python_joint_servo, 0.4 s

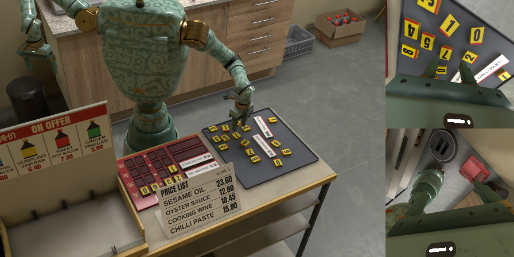R joints 22 125 -21 138 -89 77 -170, 273 -388 1100, 0 0 -100, 0 -100 0, 110. L joints -36 25 45 128 92 -129 -95, 159 484 866, 1 -1 -100, -80 60 -1, 48. Torso joints 369. Base. Camera 1574 554 2140, -72 -15 -68, -22 97 3
right.servo_j([0.393, 2.174, -0.374, 2.412, -1.556, 1.349, -2.972])
right.gripper.move(0.110)
left.servo_j([-0.630, 0.433, 0.790, 2.233, 1.605, -2.250, -1.660])
left.gripper.move(0.048)
torso.move(0.369)
base.move(0.000, 0.000, 0.000)

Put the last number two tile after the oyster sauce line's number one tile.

right.servo_j([0.390, 2.173, -0.374, 2.412, -1.558, 1.348, -2.971])
left.servo_j([-0.669, 0.311, 0.939, 2.152, 1.546, -2.188, -2.154])
